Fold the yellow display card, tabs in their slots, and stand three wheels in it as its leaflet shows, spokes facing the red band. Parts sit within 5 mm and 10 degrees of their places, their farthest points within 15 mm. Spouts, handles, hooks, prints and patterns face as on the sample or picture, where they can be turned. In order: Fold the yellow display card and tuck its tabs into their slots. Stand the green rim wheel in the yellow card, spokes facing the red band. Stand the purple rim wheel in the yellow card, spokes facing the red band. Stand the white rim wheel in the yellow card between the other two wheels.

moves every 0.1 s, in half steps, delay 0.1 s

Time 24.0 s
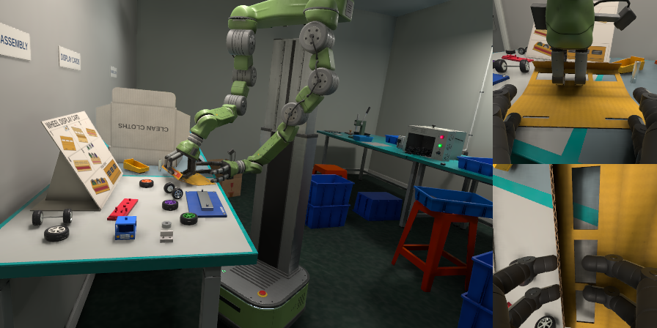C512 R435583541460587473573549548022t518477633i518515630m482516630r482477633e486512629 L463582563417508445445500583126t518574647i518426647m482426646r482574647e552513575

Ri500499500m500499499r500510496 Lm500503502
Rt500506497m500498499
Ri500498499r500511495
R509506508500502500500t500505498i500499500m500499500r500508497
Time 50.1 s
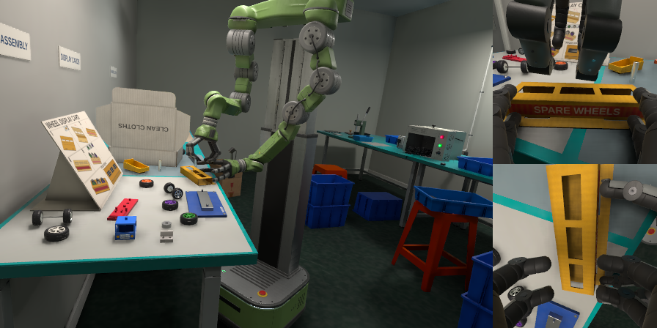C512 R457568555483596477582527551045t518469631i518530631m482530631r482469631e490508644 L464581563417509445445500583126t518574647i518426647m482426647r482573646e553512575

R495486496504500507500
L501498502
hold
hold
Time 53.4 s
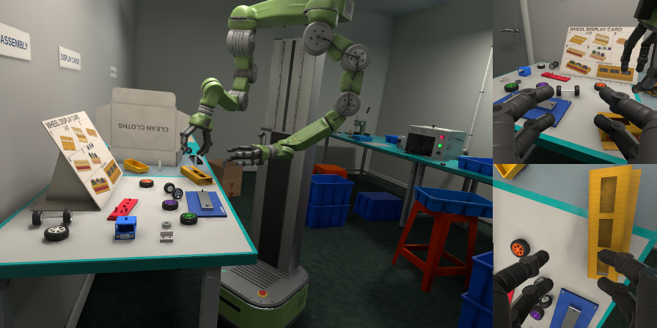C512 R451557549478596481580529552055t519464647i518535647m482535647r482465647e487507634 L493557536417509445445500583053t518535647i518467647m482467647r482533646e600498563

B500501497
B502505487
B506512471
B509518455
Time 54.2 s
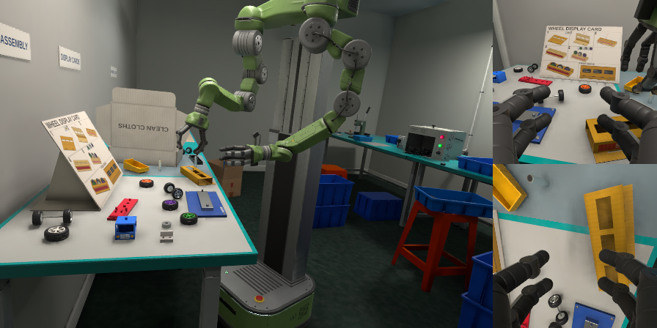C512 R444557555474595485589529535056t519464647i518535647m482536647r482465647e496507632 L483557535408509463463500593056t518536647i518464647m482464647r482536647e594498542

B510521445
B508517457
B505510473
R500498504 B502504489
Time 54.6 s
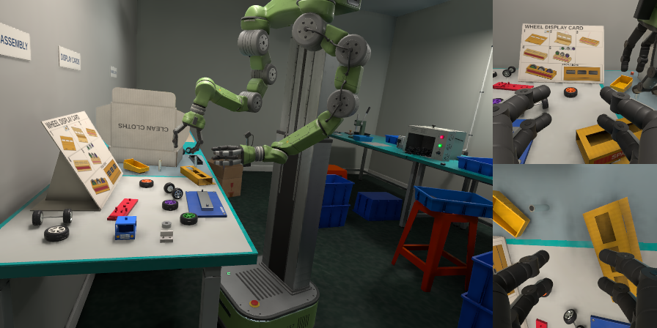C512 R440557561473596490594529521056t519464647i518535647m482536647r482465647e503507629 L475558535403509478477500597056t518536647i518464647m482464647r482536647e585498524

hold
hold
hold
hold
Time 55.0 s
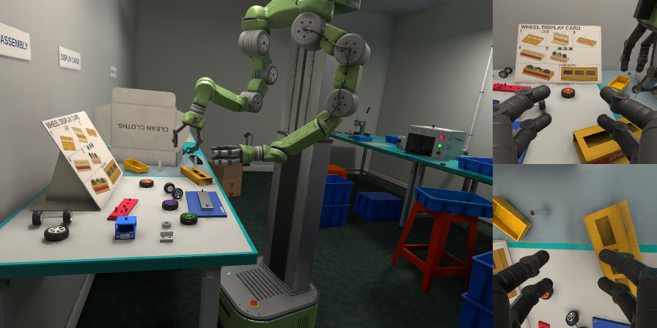C512 R439557562473596490594529520056t519464647i518535647m482536647r482465647e504507628 L475557536403509478478500598056t518536647i518464647m482464647r482536647e583498522

hold
L485496506496502497500t500499500i500501500m500501500r500499500
Re500498500 L469492515489506497500t500495499i500507499m500507499r500493499e504514519
Re500496500 L449486524480512493500t500498500i500502500m500502500r500498500e505522534
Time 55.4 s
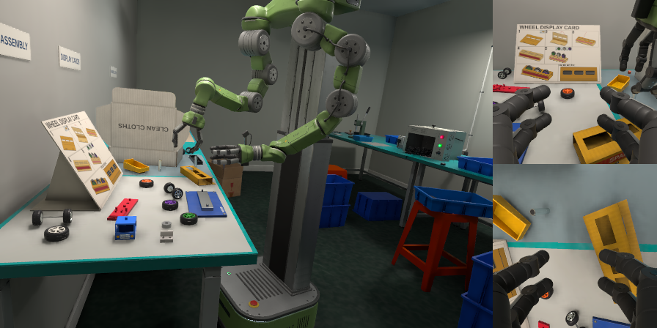C512 R439557562473596490594529520056t519464647i518535647m482536647r482465647e503507628 L473557536403509479479502598055t518535647i518465647m482465647r482535647e583498523

L430482526468516488500
L415484516454522480500
L410492500445526471500
L415504475437530466500
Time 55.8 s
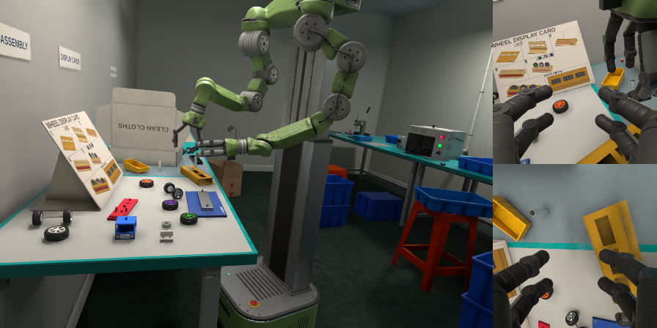C512 R439557562473596490594529520056t519464647i518535647m482536647r482465647e503506628 L457554540402516489494531595051t518534647i518467647m482467647r482533646e582502532

L421512453434532461500
Re500498500 L434518424434530457500e442538540
Re500496500 L446518404438532455500e420520522
L463520390444534454500
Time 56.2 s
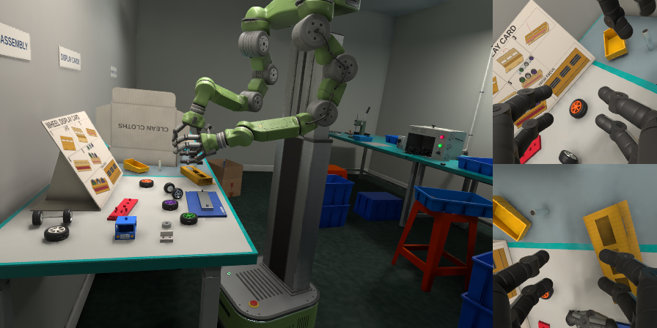C512 R439557562473596490594529520056t519464647i518535647m482536647r482465647e504506628 L440558528408540497528569567051t518534647i518466647m482467647r482533647e572509543

L482522379447530452500
L503522372454528450500
L519520370458526450500
L529516373464526449500
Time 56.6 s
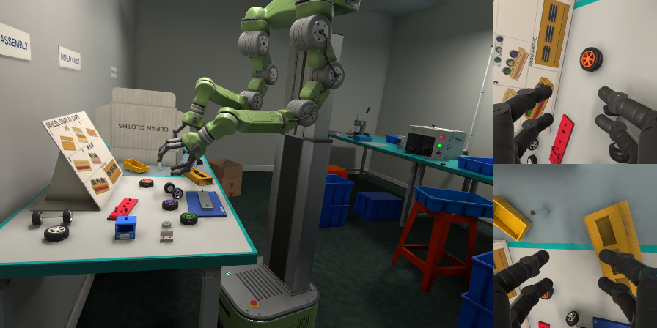C512 R439557562473596490594529520056t519464647i518535647m482536647r482465647e504506628 L438563501427568497564571529051t518534647i518466647m482466647r482533647e553510541

L540516376472526449500
L550512380479524450500
L557510385482522448500
L566506389485522449500
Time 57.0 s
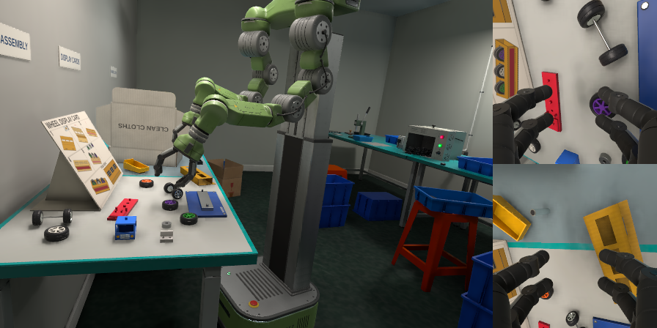C512 R439557562473596490594529520056t519464647i518535647m482536647r482465647e504506628 L447567474454588493589546502051t518534647i518466647m482466647r482533647e537507529

L571506398490522450500
L567510412496520456500
L557518431500516463500
L542528456500510472500
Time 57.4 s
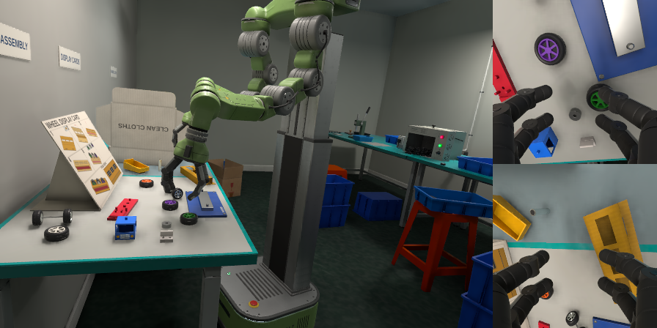C512 R439557562473596490594529520056t519464647i518535647m482536647r482465647e504506628 L463569452484598493598515484051t518534647i518466647m482466647r482533647e526500514

L526532476499506482500
L514530492
L505524502
L500512504
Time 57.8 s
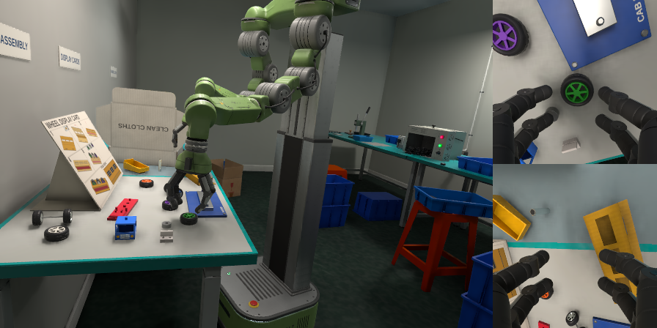C512 R439557562473596490594529520056t519464647i518535647m482536647r482465647e504506628 L468576447494600494598504480051t518534647i518466647m482466647r482533647e522499507

L499502503
hold
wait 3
R502498503 L502498503
L503496505
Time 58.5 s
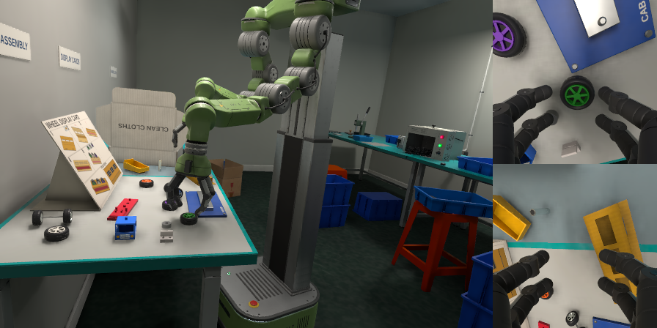C512 R439557562473596490594529520056t519464647i518535647m482536647r482465647e504506628 L468577447494600494598504480051t518534647i518466647m482466647r482533647e522499507

hold
hold
hold
L501508502t500499500i500501500m500501500
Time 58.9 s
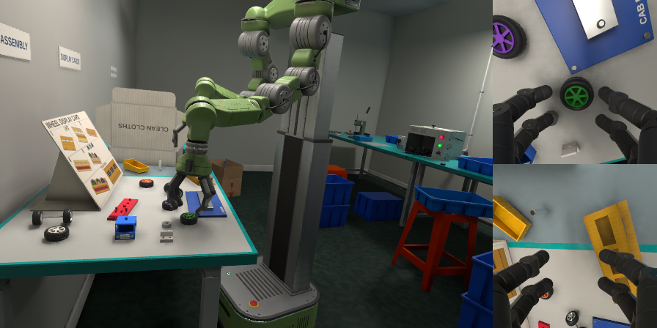C512 R439557562473596490594529520056t519464647i518535647m482536647r482465647e504506628 L468577447494600494598504480051t518534647i518466647m482466647r482533647e522499508

L501518502500502500500
L501526502
L503532501500500500500
L504526503
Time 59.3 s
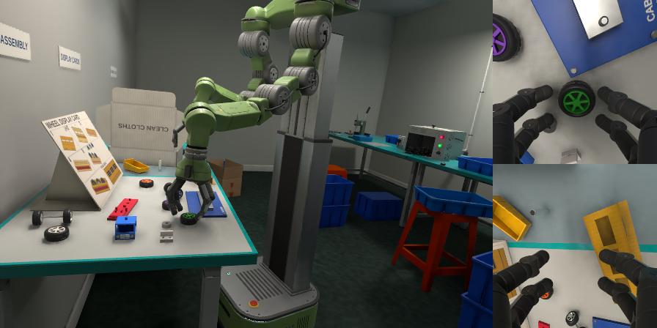C512 R439557562473596490594529520056t519464647i518535647m482536647r482465647e504506628 L468581447495600494598504480050t518533647i518467647m482467647r482533647e521500507

L501514502
hold
L501500502
hold
hold
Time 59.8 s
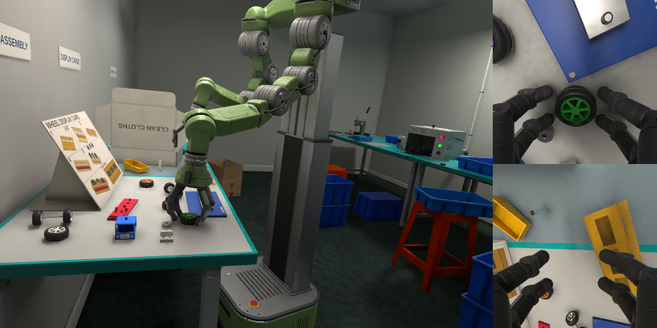C512 R439557562473596490594529520056t519464647i518535647m482536647r482465647e504506629 L468585447495600494598504480050t518533647i518467647m482467647r482533647e521501506

R502498499499502498500t500506500i500495500m500495500r500505500 Lt500494500i500506500m500506500r500495500
R503496494496506497500 Lt500489500i500511500m500511500r500489500
R505492484494512497500t500506500i500495500m500495500r500505500 Lt500495499i500506499m500506499r500494499
R507490475493516495500t500504499i500495499m500495499r500505499 Lt500485495i500522493m500522493r500477493
R509490472491520492500t500513496i500481495m500481495r500518495 Lt500473488i500537482m500537482r500463482
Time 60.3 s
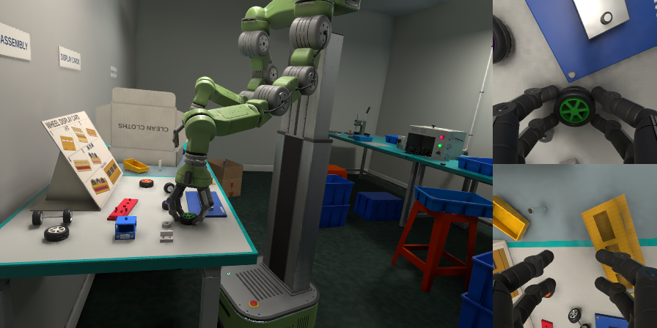C512 R440556560474596489595528515046t519470647i518531647m482531647r482469647e503506627 L468585447495600494598504480036t518526647i518474647m482474647r482526646e521501506

R509488467490524490500t500503499i500496499m500496499r500504499 Lt500466484i500545475m500544475r500456475
R511486466488524491500t500497501i500503501m500503501r500497501 L501490502i500543475
R511486466488524491500 L502478503t499474489i500536482m500535483r500464483
R509486467487524489500 L502462503t499479492i500530487m500529488r500471488
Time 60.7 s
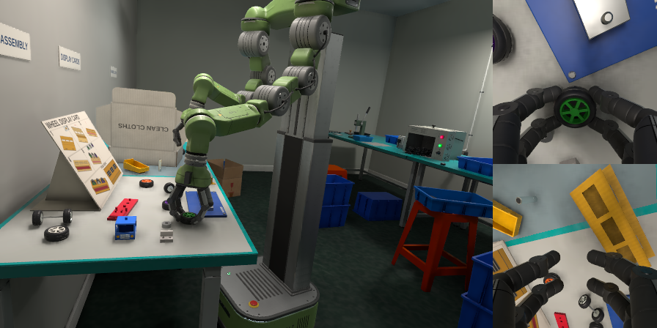C512 R442554553478597486598522497033t519475646i518524645m482524645r482476645e500506623 L468584447495600494598504480029t519522645i518478645m482478645r482522645e521501507

R509486467488524491500 L499450507503500501500t499480492
R510486465488524491500 L495444519510496506500t499478491i500531486m500530486r500470486
R510488465488524491500 L489446538520494512500t499475489i500535483m500534483r500466483
R509488467488524491500 L484456562536490519500t499473488i500538481m500537481r500463481
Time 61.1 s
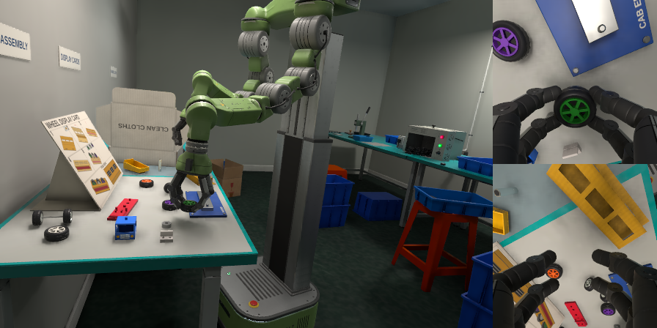C512 R444551544482597481596514477040t519472647i518527646m482528646r482472646e497506619 L467575449493600497598507481029t519523645i518477645m482478645r482522645e523499508

R509486467488524491500 L480468582550486527500t499472487i500540479m500539480r500461480
R511486466487524489500 L475476599558484534500
R511486466488524491500 L472482610562484536500i500539479m500538480r500462480
R511486466488524491500 L470484613565482537500
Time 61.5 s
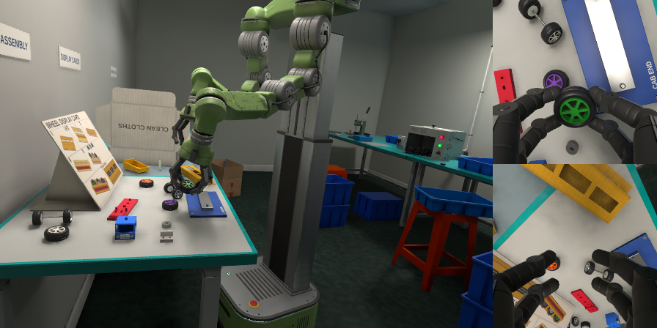C512 R446549536485596476591503458040t519472647i518527646m482528646r482472646e495507615 L462567467473592527596529496029t519522645i518478645m482478645r482522645e527496509

R511486466488524491500 L468486614565482537500t499473488i500538481m500537481r500463481
R509488467488524491500 L471488615565482537500
R509488467488524491500 L471488615565482537500
R508496466488522491500 L473488603559484536500
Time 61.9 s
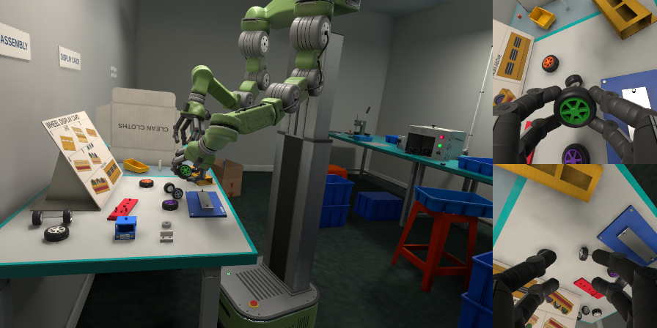C512 R448546528487595470581493442040t519472647i518527646m482528646r482472646e493507611 L455563492446561558584548526029t519522645i518478645m482478645r482522645e532499514

R505504468489520492500 L478492588551486529500
R502520471493514495500 L484494564537490521500
R499532473494510497500 L490496543524494514500
R499538478 L496498521512496509500t499474488i501537481m501536482r501464482
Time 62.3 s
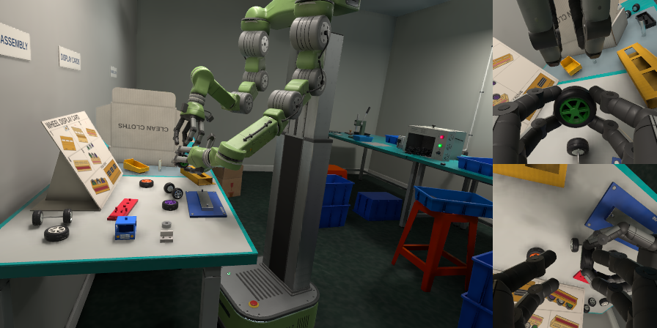C512 R449547521487593466571485432040t519472647i518527646m482528646r482472646e492508608 L449560511431525568569550552029t519522645i518478645m482478645r482522645e534504519

R497538483 Lt499476490i501534484m501533485r501467485
R497530490 Lt499482493i501526490m501525490r501474490
R498516497 Li501527489r501474489
R500508500 Li501527489m501526489r501474489
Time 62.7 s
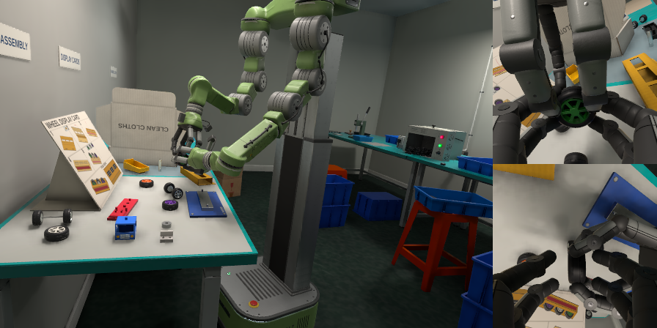C512 R448555516487593464570483430040t519472647i518527646m482528646r482472646e491510606 L448560513429519568566549556029t519523645i518477645m482478645r482522645e534505520

Lt499481493i501528489m501527489r501473489
hold
hold
R503496501t500505500i500495500m500495500r500505500
R503496498t500511500i500489500m500489500r500511500 Li501527489m501526489r501473489
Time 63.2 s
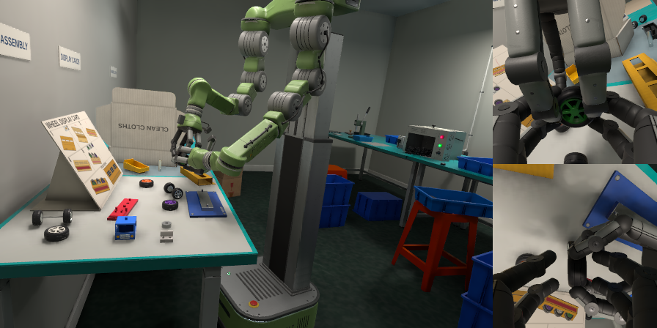C512 R448556516487593464570483431040t519472647i518527646m482528646r482472646e491510606 L448560513429519568567549556030t519523646i518477646m482478645r482523645e534505520

R502498499500502500500t500512500i500488500m500488500r500511500 Li501527489m501526489r501474489
R501498502t500504499i500494499m500495499r500505499 Li501527489m501526489r501474489
Rt500514495i500479492m500479492r500521492 Li501527489m501526490r501474489
Rt500525487i500465480m500466481r500535481 Li501527489m501526490r501474489
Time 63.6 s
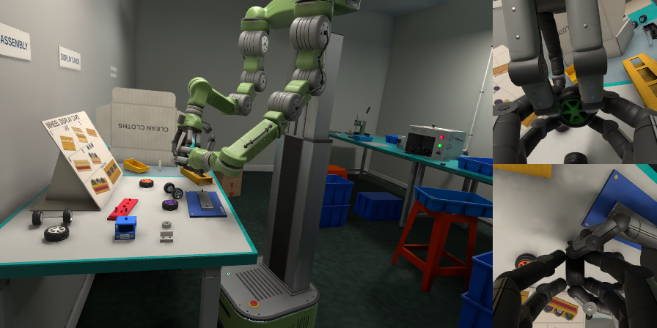C512 R448556515487593465569483430019t519483647i518518647m482518646r482482646e491510605 L448560513429519568567549556030t519523646i518477646m482478645r482523645e534505520

Rt500531482i500457471m500458472r500543472 Lt499480492i501529488m501528488r501472488
Rt500529484i500459473m500460474r500541474 Lt499481493i501527489m501526489r501474489
Rt500527485i500460475m500461476r500539476 Lt499485495i501522492m501521492r501478492
Ri500461475m500462476r500538476 Lt500495498i500508498m500508498r500492498
Rt499526486i500461476m500462477r500537477 Lt500501500i500499500m500499500r500501500
Lt500501500i500499500m500499500r500501500
Rt500525487i500462477m500463478r500536478 Lt500501500i500499500m500499500r500501500
Lt500502500i500498500m500498500r500501500
Lt499506500i500494500m500494500r500505500
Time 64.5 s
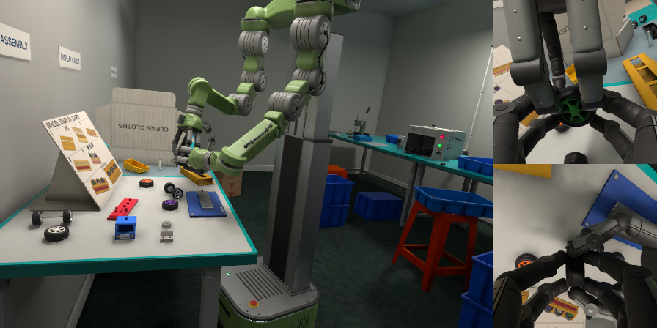C512 R448556515487593464569483430014t518485645i518515646m482515645r482485645e491510605 L448560513429519568567549556035t520525646i518475646m482476646r482525646e534505520

Ri500463478m500464478 Lt499513500i500487500m500486500r500513500
Lt499515500i500484500m500484500r500515500
Lt500510500i500489500m500489500
hold
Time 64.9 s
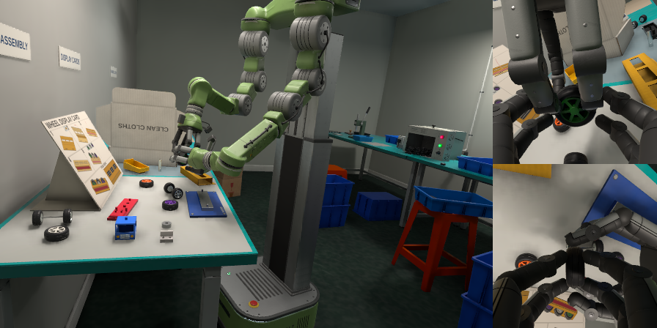C512 R448556515487593464569483430014t519486645i518516646m482515645r482485645e491510605 L448560513429519568567549556059t519538646i518463646m482464646r482536646e534505520

Lm500498501r500502501
Lr500501501
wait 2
R498498505 L505500497
R497496511500498500500 L510500490
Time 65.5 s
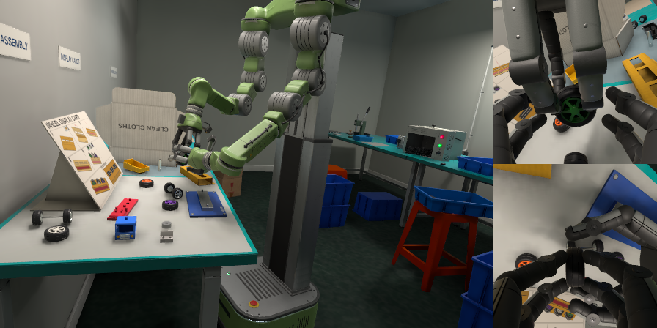C512 R448556515487593464569483430014t519486645i518516646m482515645r482485645e491510605 L449560513429519568567549556068t519542646i518458646m482458647r482542647e534505520

R498494517503492501500 L516502479496504500500
R500496525505482502500 L519502469489512501500
R506500536509464504500 L516502459477524504500
R513504543515448506500 L509502451464534506500
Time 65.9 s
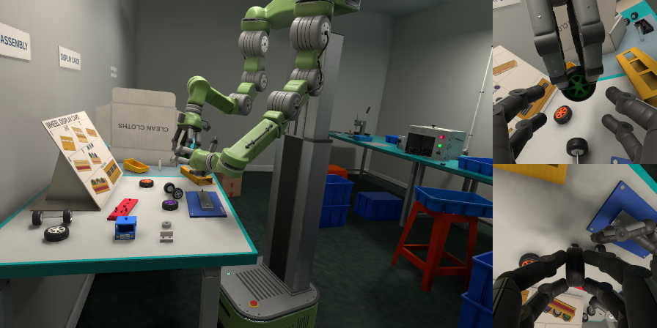C512 R448555520490593466576485437014t519486645i518516646m482515645r482485645e491510607 L452561507433522571569553549068t519542646i518458646m482458647r482542647e533504516

R524510551520432507500 L499502450452546509500
R530512554523420508500 L493502451444556511500
R535514554526414509500 L491500452440560511500
R537514553526412510500 L491500452437560510500
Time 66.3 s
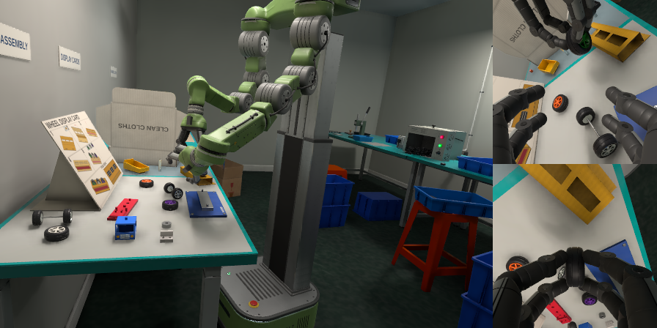C512 R453558531500597478599497484014t519486645i518516646m482515645r482485645e492508610 L452562496458546579573568499068t519542646i518458646m482458647r482542647e522499503

R534516552524418510500 L491500455437558510500
R531520547523426508500 L492500457438558512500
R525524536517442506500 L493500458440560511500
R516526525512460505500 L492502457439560509500
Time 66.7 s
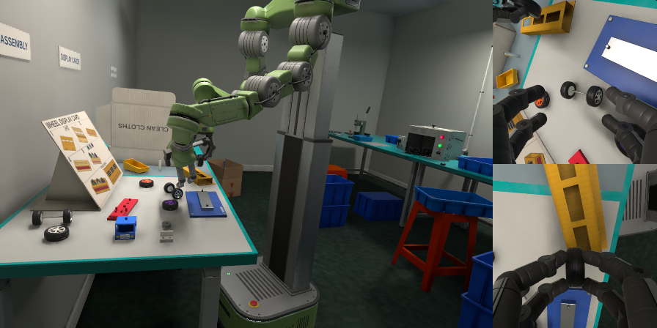C512 R460562541501600495591501541014t519486645i518516646m482515645r482485645e495506612 L451564485485577562553560439068t519542646i518458646m482458647r482542647e513495499

R509524516507478501500 L492502457438558512500
R504518507503490501500 L494508460441556513500
L496518465448550509500
L499528473457542508500
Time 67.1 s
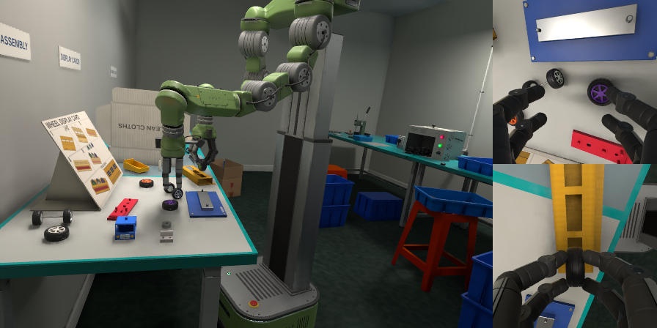C512 R462567544500600500584500555014t519486645i518516646m482515645r482485645e496506613 L450566474498596526513526404068t519542646i518458646m482458647r482542647e510498506

L500538484469528506500
L501542490481516504500
L501536497492508502500
L501526502
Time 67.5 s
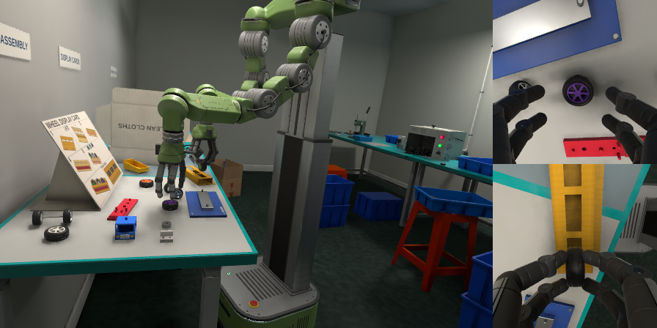C512 R462567544500600500584500554014t519486645i518516646m482515645r482485645e496506613 L449574470498600508493507400068t519542646i518458646m482458647r482542647e512504511

R501500502 L501514502
hold
hold
hold
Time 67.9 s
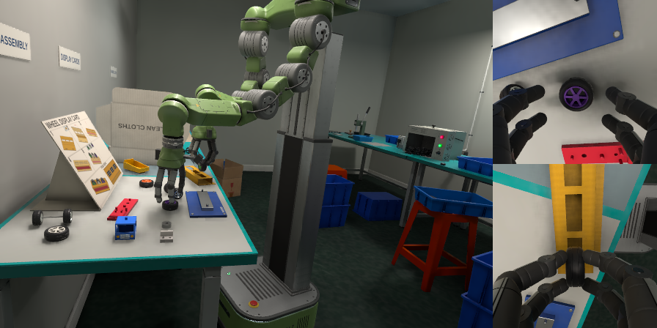C512 R462567544500600500584500554014t519486645i518516646m482515645r482485645e496506613 L449577469497600507493507400068t519542646i518458646m482458647r482542647e512505511

R501502502 L502506503498498501500t500495501i500505501m500505500r500495500
R500508500 L502516503498496501500
R500516500 L502526503t500495500i500505500m500505499r500495499
R501522502 L501530502500498500500t500495500i500505500m500505500r500495500
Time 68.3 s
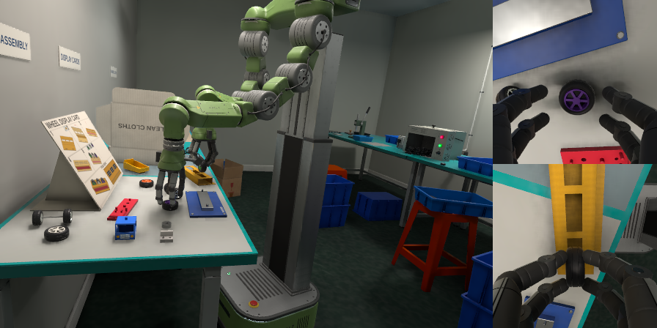C512 R462568544500600500584500554014t519486645i518516646m482515645r482485645e496507613 L449579470497600507495506400060t519538647i518462647m482462647r482538647e513506512

R501524502 L501526502t500496499i500505499m500505499r500495499
R501524502 L501516502t500485497i500521496m500521496r500479496
R502526503 Lt500497499i500505499m500505499r500495499
R501522502 Lt500503501i500496501m500496501r500504501
